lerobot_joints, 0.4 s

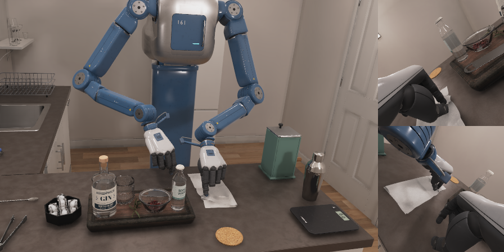R joints 4 37 -39 107 21 -49 27, 568 -158 51, -3 12 -99, 94 35 1, 18, tips 21 38 177, 30 94 178, 1 61 105, -16 57 94, -31 56 85. L joints 25 15 -61 80 -21 -53 71, 741 -11 26, 28 -2 -96, -96 5 -28, 0, tips 21 -55 177, 23 -74 179, 9 -64 89, -14 -61 79, -31 -59 72. Torso joints 746. Camera 1937 -422 797, -91 24 -35, 23 97 7
{"right_j1.pos": 4.4, "right_j2.pos": 37.2, "right_j3.pos": -38.9, "right_j4.pos": 107.5, "right_j5.pos": 21.4, "right_j6.pos": -48.9, "right_j7.pos": 27.4, "right_grip.pos": 13, "right_thumb_x.pos": 21.0, "right_thumb_y.pos": 38.2, "right_thumb_z.pos": 176.8, "right_index_x.pos": 30.0, "right_index_y.pos": 94.1, "right_index_z.pos": 178.0, "right_middle_x.pos": 1.2, "right_middle_y.pos": 61.5, "right_middle_z.pos": 105.1, "right_ring_x.pos": -15.6, "right_ring_y.pos": 57.0, "right_ring_z.pos": 93.7, "right_little_x.pos": -30.6, "right_little_y.pos": 55.6, "right_little_z.pos": 85.1, "left_j1.pos": 25.0, "left_j2.pos": 15.2, "left_j3.pos": -61.0, "left_j4.pos": 80.2, "left_j5.pos": -20.8, "left_j6.pos": -52.8, "left_j7.pos": 71.5, "left_grip.pos": 0, "left_thumb_x.pos": 20.9, "left_thumb_y.pos": -54.6, "left_thumb_z.pos": 177.3, "left_index_x.pos": 23.4, "left_index_y.pos": -73.7, "left_index_z.pos": 178.5, "left_middle_x.pos": 9.1, "left_middle_y.pos": -63.8, "left_middle_z.pos": 89.0, "left_ring_x.pos": -14.0, "left_ring_y.pos": -60.7, "left_ring_z.pos": 79.3, "left_little_x.pos": -31.3, "left_little_y.pos": -59.2, "left_little_z.pos": 72.2, "t1.pos": 746.2}

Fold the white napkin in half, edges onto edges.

{"right_j1.pos": 4.5, "right_j2.pos": 37.2, "right_j3.pos": -38.9, "right_j4.pos": 107.4, "right_j5.pos": 21.4, "right_j6.pos": -48.9, "right_j7.pos": 27.3, "right_grip.pos": 14, "right_thumb_x.pos": 20.7, "right_thumb_y.pos": 38.3, "right_thumb_z.pos": 176.0, "right_index_x.pos": 28.3, "right_index_y.pos": 94.4, "right_index_z.pos": 177.9, "right_middle_x.pos": 1.2, "right_middle_y.pos": 62.2, "right_middle_z.pos": 105.7, "right_ring_x.pos": -15.8, "right_ring_y.pos": 57.0, "right_ring_z.pos": 93.7, "right_little_x.pos": -29.6, "right_little_y.pos": 55.6, "right_little_z.pos": 85.0, "left_j1.pos": 26.1, "left_j2.pos": 15.2, "left_j3.pos": -61.0, "left_j4.pos": 80.2, "left_j5.pos": -16.4, "left_j6.pos": -54.4, "left_j7.pos": 68.6, "left_grip.pos": 0, "left_thumb_x.pos": 21.9, "left_thumb_y.pos": -67.1, "left_thumb_z.pos": 173.4, "left_index_x.pos": 25.0, "left_index_y.pos": -62.6, "left_index_z.pos": 175.2, "left_middle_x.pos": 9.1, "left_middle_y.pos": -63.7, "left_middle_z.pos": 89.5, "left_ring_x.pos": -14.6, "left_ring_y.pos": -60.4, "left_ring_z.pos": 79.5, "left_little_x.pos": -30.3, "left_little_y.pos": -59.2, "left_little_z.pos": 72.7, "t1.pos": 746.2}
